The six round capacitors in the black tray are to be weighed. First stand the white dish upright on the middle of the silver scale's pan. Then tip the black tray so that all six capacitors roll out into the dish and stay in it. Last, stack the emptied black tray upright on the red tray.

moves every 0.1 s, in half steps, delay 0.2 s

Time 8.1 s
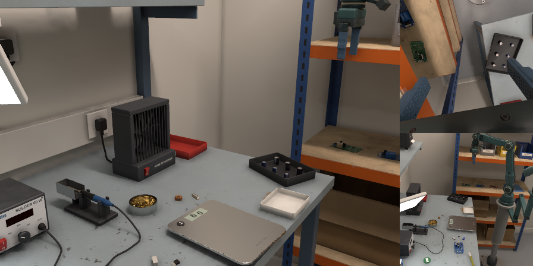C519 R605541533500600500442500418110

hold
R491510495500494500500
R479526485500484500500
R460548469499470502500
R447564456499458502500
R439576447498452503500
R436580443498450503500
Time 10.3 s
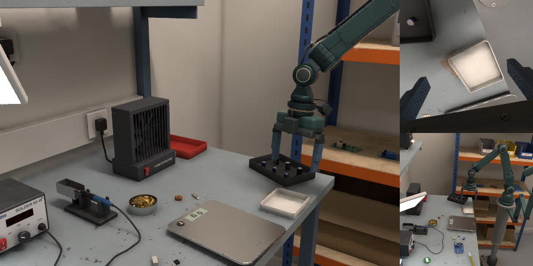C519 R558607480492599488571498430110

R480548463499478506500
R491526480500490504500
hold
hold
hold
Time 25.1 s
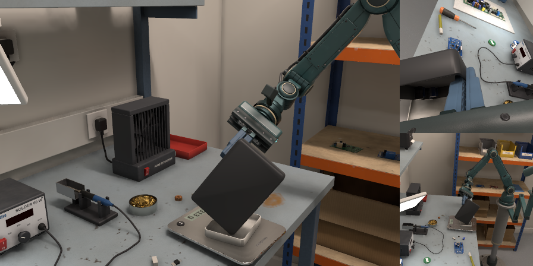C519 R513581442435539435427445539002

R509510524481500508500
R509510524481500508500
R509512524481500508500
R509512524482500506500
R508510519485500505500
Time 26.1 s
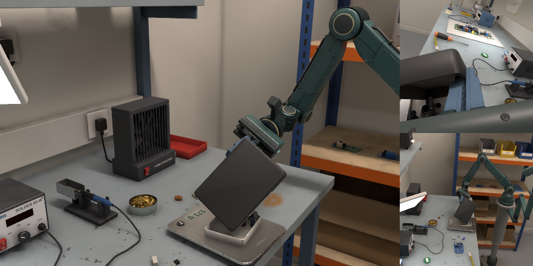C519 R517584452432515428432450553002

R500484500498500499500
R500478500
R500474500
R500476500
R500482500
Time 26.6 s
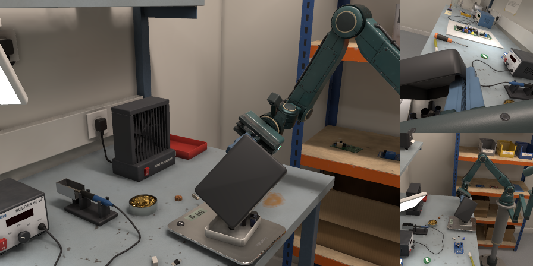C519 R517581452433515428431451554002

R500486500
hold
R500496500
hold
hold
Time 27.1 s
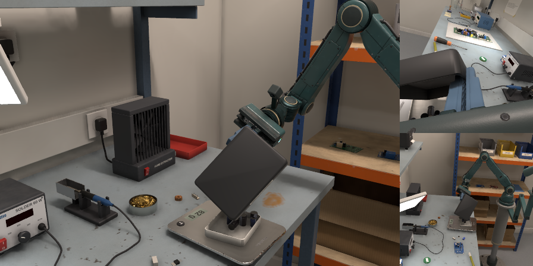C519 R517577452432515428431451554002

R500494512510504506500
R501488526522506513500
R504482544538510518500
R506484552546512521500
R506490560553514520500
R506498564556514520500
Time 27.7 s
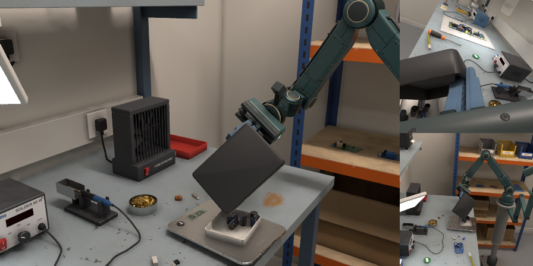C519 R517576457429519433437439549002

R506508567558512516500
R505516569559510514500
R506524571559510510500
R507532574560508506500
R505536578562508502500
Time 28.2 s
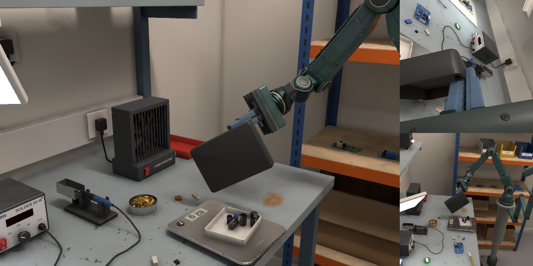C519 R518576474418535456455412515002

R502538583561506499500
R501538587560504497500
R498538592561502492500
R493538596561502488500
R488536602560502485500
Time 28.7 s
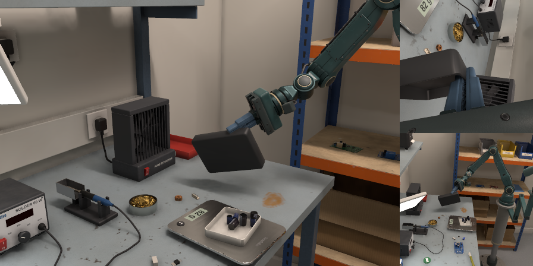C519 R519585493415550481456415472002

R479534609559500484500
R471532613558498481500
R459532611553496478500
R448530609548496478500
R439530601543496479500
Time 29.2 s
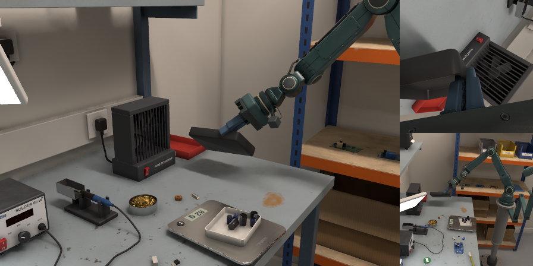C519 R513594519422562509448444436002

R432532594540496480500
R422538586536496479500
R417542580530496481500
R413544574527496482500
R416546566526496483500
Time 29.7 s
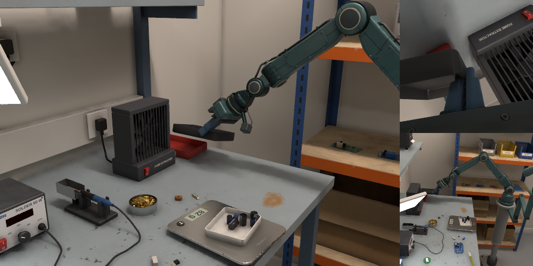C519 R497602542433569529444479420002

R431540549522496487500
R449532535517498491500
R471518517509498496500
hold
hold
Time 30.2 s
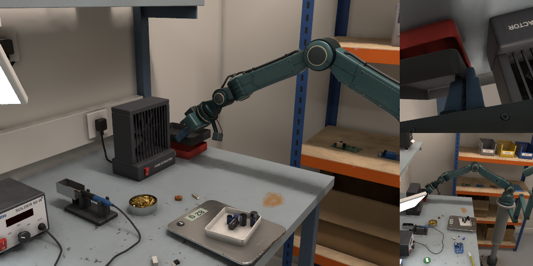C519 R481611555440569539445500416002

hold
R500506500
R499512502
R499518502
R499516502
R498512499
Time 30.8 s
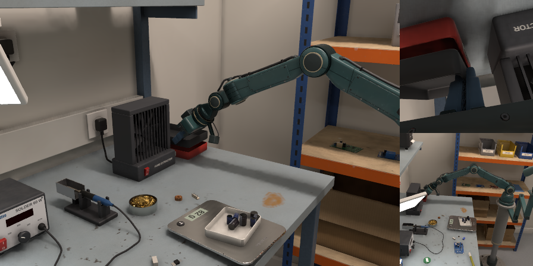C519 R480613555440569540445500416002

R498510499501500498522
hold
hold
hold
hold
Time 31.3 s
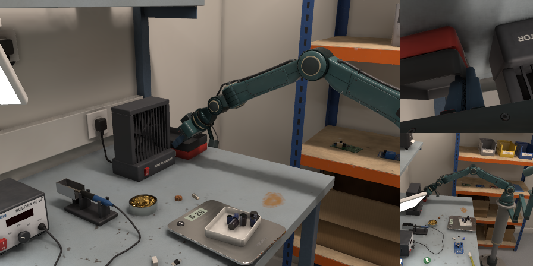C519 R480616555440570540445501416002

hold
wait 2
R503490499
R504478498
R508462495
R512452491500500500532
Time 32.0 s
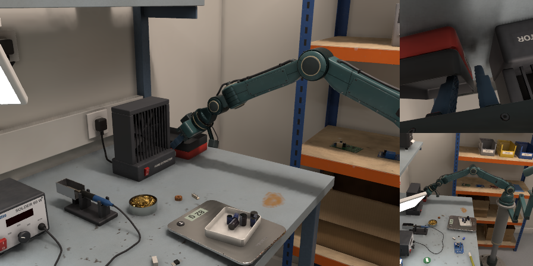C519 R480615555440570540445501416024

R520440486
R527430482
R535428477
R536432475
R531446479
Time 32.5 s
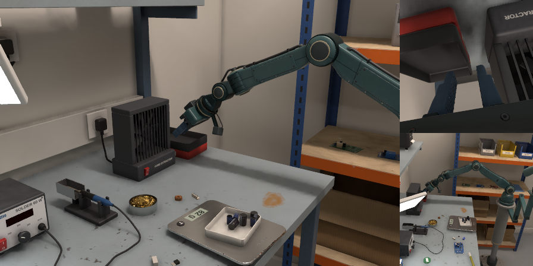C519 R484603553440570540445501416040

R523462486
R512480491
hold
R500500500
hold
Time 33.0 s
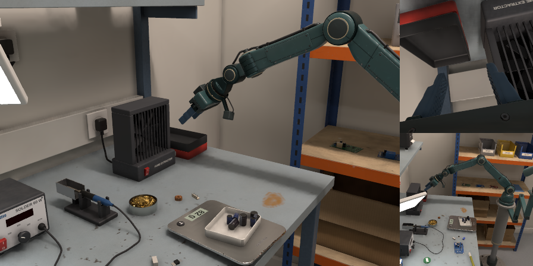C519 R490591548440570540445501416056

hold
hold
hold
hold
hold
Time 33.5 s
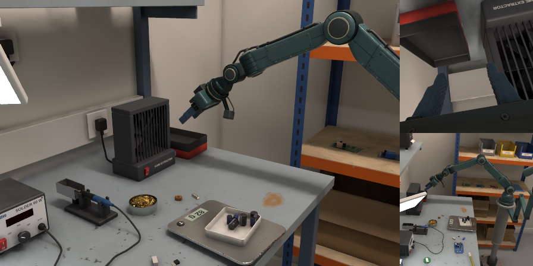C519 R490591548440570540445501416056

hold
hold
hold
hold
hold
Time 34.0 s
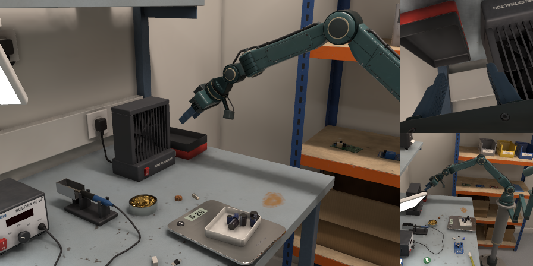C519 R490591549440570540445501416056

done
